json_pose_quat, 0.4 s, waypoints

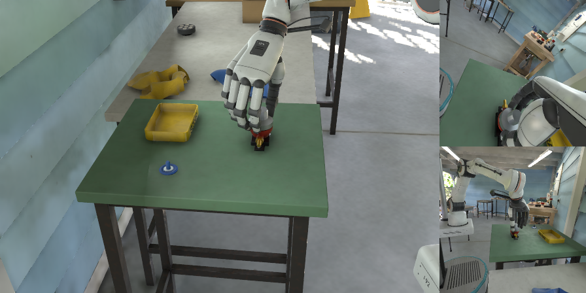R 411 -468 921, 1 -1 -100, 66 75 0, 52, tips 20 30 177, 30 104 179, 5 103 179, -18 97 173, -40 99 155. Camera 602 472 1458, -8 -84 -54, -99 12 -4
{"arm": {"position": [0.411, -0.468, 0.921], "rotation": [0.004, 0.353, 0.936, -0.002], "gripper": 0.052, "thumb": [0.020, 0.030, 0.177], "index": [0.030, 0.104, 0.179], "middle": [0.005, 0.103, 0.179], "ring": [-0.018, 0.097, 0.173], "little": [-0.040, 0.099, 0.155]}}

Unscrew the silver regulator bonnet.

{"arm": {"position": [0.410, -0.467, 0.920], "rotation": [-0.002, 0.323, 0.946, 0.004], "gripper": 0.063, "thumb": [0.021, 0.023, 0.177], "index": [0.030, 0.111, 0.179], "middle": [0.005, 0.110, 0.179], "ring": [-0.018, 0.107, 0.173], "little": [-0.040, 0.109, 0.155]}}
